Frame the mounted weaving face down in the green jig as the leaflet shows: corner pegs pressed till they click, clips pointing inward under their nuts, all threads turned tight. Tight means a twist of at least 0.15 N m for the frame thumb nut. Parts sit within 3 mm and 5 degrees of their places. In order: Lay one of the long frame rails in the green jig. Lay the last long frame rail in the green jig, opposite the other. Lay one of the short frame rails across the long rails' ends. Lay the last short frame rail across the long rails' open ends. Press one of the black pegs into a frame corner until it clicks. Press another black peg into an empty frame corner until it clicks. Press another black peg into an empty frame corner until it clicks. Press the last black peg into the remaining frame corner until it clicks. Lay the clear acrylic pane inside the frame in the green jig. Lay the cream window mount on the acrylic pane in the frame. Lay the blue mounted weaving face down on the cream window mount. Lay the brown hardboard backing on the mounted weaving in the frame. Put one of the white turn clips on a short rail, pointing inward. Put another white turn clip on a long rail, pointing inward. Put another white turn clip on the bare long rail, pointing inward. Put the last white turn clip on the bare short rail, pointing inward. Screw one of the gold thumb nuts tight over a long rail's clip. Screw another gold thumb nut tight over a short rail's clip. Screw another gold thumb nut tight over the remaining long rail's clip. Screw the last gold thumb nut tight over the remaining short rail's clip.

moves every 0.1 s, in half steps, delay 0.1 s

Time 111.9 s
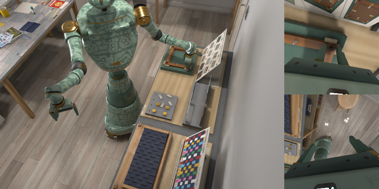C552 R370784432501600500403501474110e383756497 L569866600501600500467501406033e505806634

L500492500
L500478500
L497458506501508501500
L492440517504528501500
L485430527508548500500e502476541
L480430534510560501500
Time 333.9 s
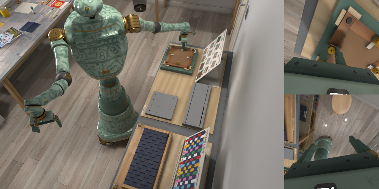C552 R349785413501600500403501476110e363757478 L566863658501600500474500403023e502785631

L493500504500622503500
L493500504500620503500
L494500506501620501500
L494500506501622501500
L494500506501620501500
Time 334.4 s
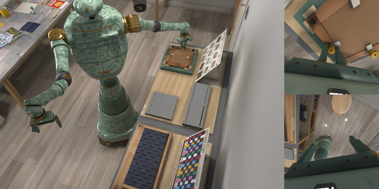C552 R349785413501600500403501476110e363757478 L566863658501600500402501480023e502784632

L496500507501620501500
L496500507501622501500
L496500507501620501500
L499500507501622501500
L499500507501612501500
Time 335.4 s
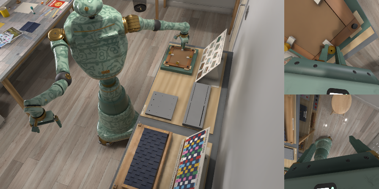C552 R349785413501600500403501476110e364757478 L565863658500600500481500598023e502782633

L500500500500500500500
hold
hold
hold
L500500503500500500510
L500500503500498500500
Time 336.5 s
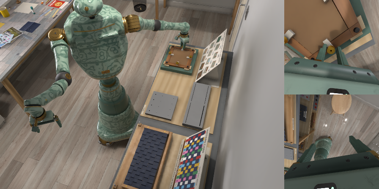C552 R349785413501600500403501476110e364757478 L565863659500600501447499585033e502782633

L499500501500378500500
L500500500500382500500
L500500500500380500500
L500500500501378499500
L500498500500380500500
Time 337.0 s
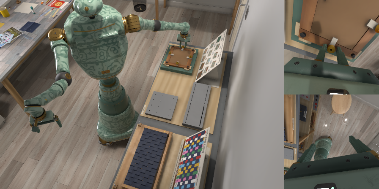C552 R349785413501600500403501476110e364757478 L565863659500600500400500491033e502783633

L500498500500380500500
L500500500501378501500
L500500500501378501500
L500500500501378499500
L500500500501378499500
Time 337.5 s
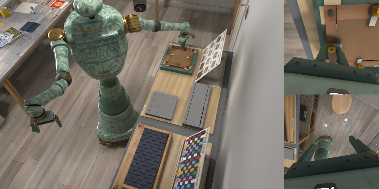C552 R349785413501600500403501476110e364757478 L565863659500600501463501407033e502784632

L499500501500382500500e500508492
L499498501500380500500
L499500499500380500500
L500500500501378499500
L500500500501380499500
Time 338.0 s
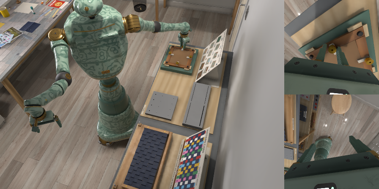C552 R349785413501600500403501476110e364757478 L565863659500600500566500425033e502785631

L500500500500382500500
L500500500500380500500
L500498500500378500500
L500498500501378499500
L500500500503378500500
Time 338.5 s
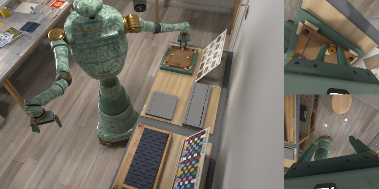C552 R349785413501600500403501476110e364757478 L565863659500600500597500524033e502786629

L497500500501394501500
L500500500500420500482
L500500500500450500500
L500498500501478499500
hold
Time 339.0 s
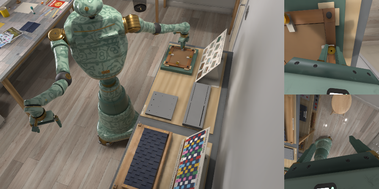C552 R349785413501600500403501476110e364757478 L565863659500600500555500583023e502787628

hold
L500500500500532500500
L500500500499578501500
L500500500499610501500
L500500500499620501500
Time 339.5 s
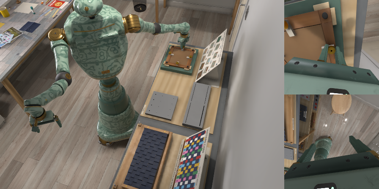C552 R349785413501600500403501476110e364757478 L565863659500600501581500559023e502787629

L497500500499620501490
L497500500499620501500
L497500500499622501500
L496500499499622501500
L496500499499620501500
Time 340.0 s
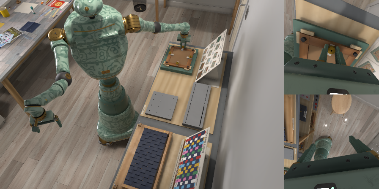C552 R349785413501600500403501476110e364757478 L566863659501600501589500454023e502785631

L494500500497620503500
L494500500499620504500
L493500501500620503500
L493500501500622503500
L493500501500620503500
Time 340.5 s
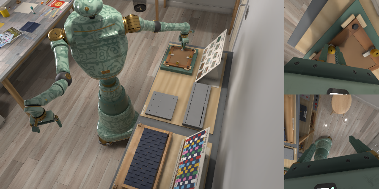C552 R349785413501600500403501476110e364757478 L566863658501600501500501400023e502784632

L493500504500620503500
L493500504500620503500
L493500504500622503500
L494500506500620503500
L494500506501620501500
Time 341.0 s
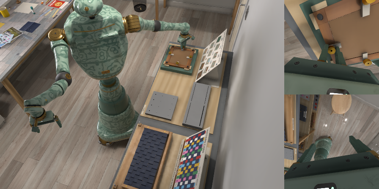C552 R349785413501600500403501476110e364757478 L566863658501600500411501455023e502783633

L494500506501620501500
L496500507501622501500
L496500507501622501500
L497500506501620501500
L497500506501620501500
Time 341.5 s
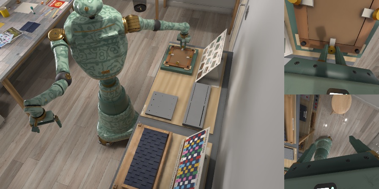C552 R349785413501600500403501476110e364757478 L565864658501600500419501559023e502782633

L499500504501606501500
L499500504501582501500
L499500504501550501500
L499500504501522501500
hold
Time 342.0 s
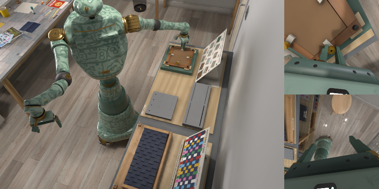C552 R349785413501600500403501476110e364757478 L565864658500600500480500598023e502782634

hold
L501496504501498501511
L501494504503490500500
L501496501503452500500
L500498500503412500500
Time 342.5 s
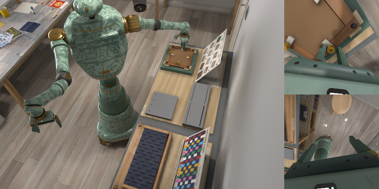C552 R349785413501600500403501476110e364757478 L565863659500600501474499597034e502781634

L501498499500392500500e503506492
L500498500500386500500
L499500501501388499500
L499500501503386500500
L500500500501386499500
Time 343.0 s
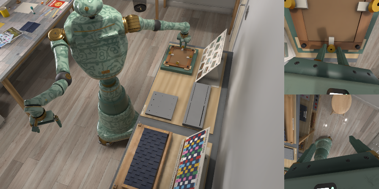C552 R349785413501600500403501476110e364757478 L565863659500600501405500532034e502783633

L501498499501386499500
L500500500501386499500
L500500500500388500500
L500500500500388500500
L500498500501386499500
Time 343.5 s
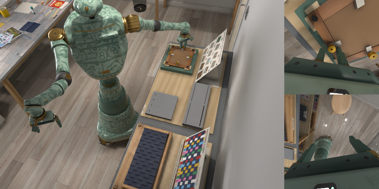C552 R349785413501600500403501476110e364757478 L565863659500600501424500435034e502783632

L499498501501386499500
L499498501501386499500
L500500500501388499500
L499500499501386499500e499510493
L499500499500388500500
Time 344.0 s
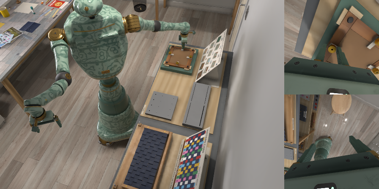C552 R349785413501600500403501476110e364757478 L565863659500600502517502401034e502784632

L500500500501388499500
L500498500501410499500
L499500501501434499482
L499500501499464499500
hold
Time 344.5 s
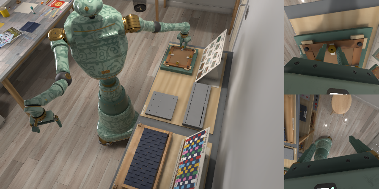C552 R349785413501600500403501476110e363757478 L565863659500600502582501443023e502785630

hold
L499500501501508501500
L499500501501550501500
L499500501499594501490
L499500501499616501500
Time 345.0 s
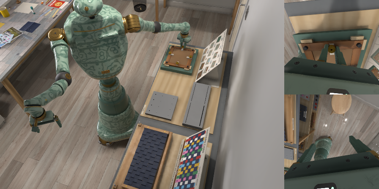C552 R349785413501600500403501476110e363757478 L565863659500600501568501427023e502785631

L497500503499620501500
L497500503500622503500
L497500503500622503500
L497500503500622503500
L497500503500622503500
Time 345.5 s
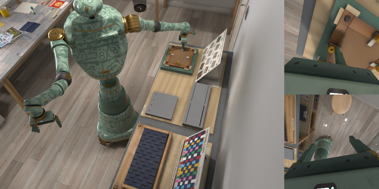C552 R349785413501600500403501476110e363757478 L565863658500600501467501406023e502783632

L497500503500620503500
L497500503500616503500
L497500503500594503500
L497500503500572503500
L497500503501558501500
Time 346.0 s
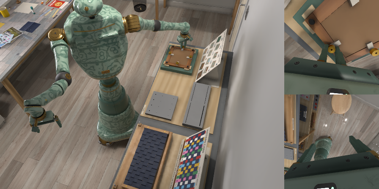C552 R349785413501600500403501476110e363757478 L565863658500600501403501474023e502783633

L497500503501554501500
L497500503500554503500
L497500503500552503500
L497500503500534503500
L497500503501514501500
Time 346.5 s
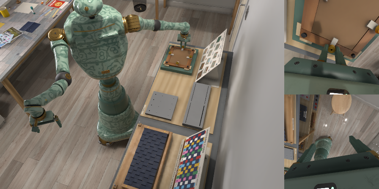C552 R349785413501600500403501476110e363757478 L565863658500600501402500520023e502782633

hold
hold
L499500504501502501513
hold
hold
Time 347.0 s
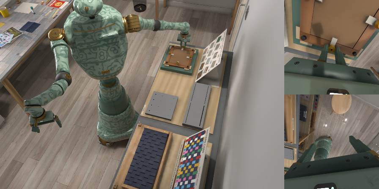C552 R349785413501600500403501476110e364757478 L565863659500600501403500523036e502782633

hold
L501496499500500500510
L499480499
L496460501500500500520
L483432506
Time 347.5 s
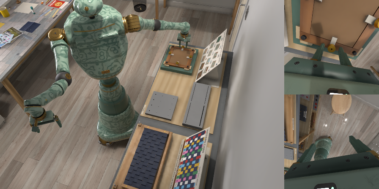C552 R349785413501600500403501476110e363757478 L565860659500600502403499523060e500781636

L466410511500500500510e435484548
L442406519e418496543
L429418523497500500504e419512524
L438440523e438518509
L458462514e463516500
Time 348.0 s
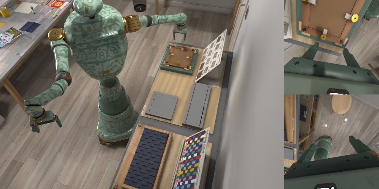C552 R349785413501600500403501476110e363757478 L553839663501600502403500523080e481781644

L479482507e484510499
hold
hold
hold
hold
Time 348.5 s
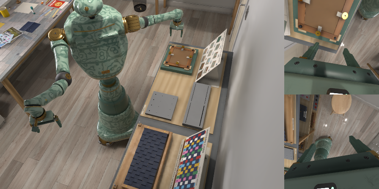C552 R349785413501600500403501476110e363757478 L549835664500600501403500523080e479782644

hold
hold
hold
hold
hold
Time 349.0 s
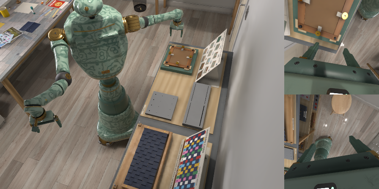C552 R349785413501600500403501476110e363757478 L549835664500600501403500523080e479782644

hold
hold
hold
hold
hold
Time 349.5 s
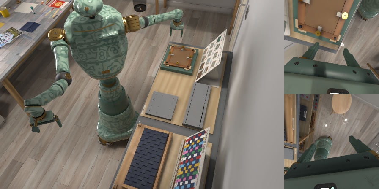C552 R349785413501600500403501476110e363757478 L549835664500600501403500523080e479782644

done
